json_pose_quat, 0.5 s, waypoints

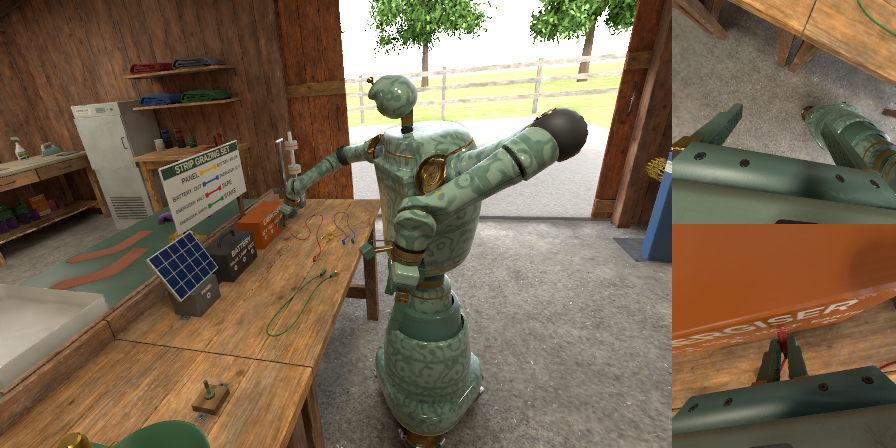R 503 -474 53, 42 -25 -87, -47 -88 2, 11. L 316 455 198, 23 -8 -97, -30 -95 1, 110. Base. Camera 532 1038 669, -17 -90 -40, -97 22 -9
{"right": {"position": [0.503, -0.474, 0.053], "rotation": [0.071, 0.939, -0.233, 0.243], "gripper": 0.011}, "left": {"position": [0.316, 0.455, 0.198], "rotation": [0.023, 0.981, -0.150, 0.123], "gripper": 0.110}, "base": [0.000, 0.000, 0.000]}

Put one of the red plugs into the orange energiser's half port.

{"right": {"position": [0.503, -0.473, 0.054], "gripper": 0.028}, "left": {"position": [0.317, 0.455, 0.198]}}
